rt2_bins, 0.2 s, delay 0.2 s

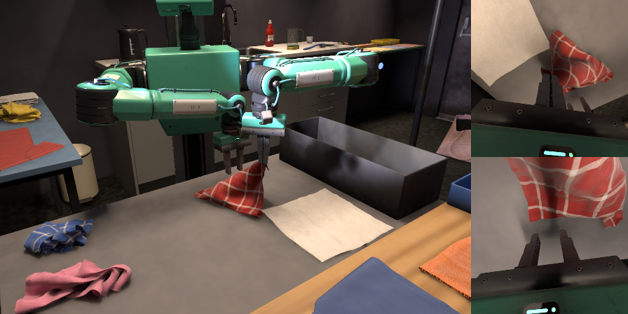R 383 79 60, 3 2 -100, 35 -94 0, 33. L 535 128 154, 0 -1 -100, -41 -91 1, 2. Base. Camera 1364 -139 534, -90 20 -40, 23 97 -2

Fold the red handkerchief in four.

0 131 131 121 128 128 128 179 128 128 128 128 128 111 255 128 128 128
